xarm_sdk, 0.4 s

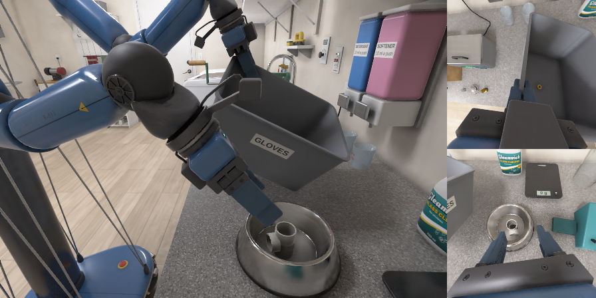R 695 -340 154, 64 3 -76, 18 -98 12, 63. L 705 17 289, 43 16 -89, -14 -96 -23, 8. Camera 659 -600 352, -5 91 -42, 100 5 -2
right.set_servo_cartesian([694.6, -340.2, 153.7, 171.4, -39.4, 16.1])
right.set_gripper_position(568)
left.set_servo_cartesian([705.0, 17.1, 288.6, -165.3, -23.0, -14.1])
left.set_gripper_position(75)

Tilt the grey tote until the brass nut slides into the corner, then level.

right.set_servo_cartesian([694.2, -340.2, 154.0, 171.5, -39.4, 16.2])
left.set_servo_cartesian([719.7, 6.9, 305.0, -163.8, -18.9, -14.5])
left.set_gripper_position(0)
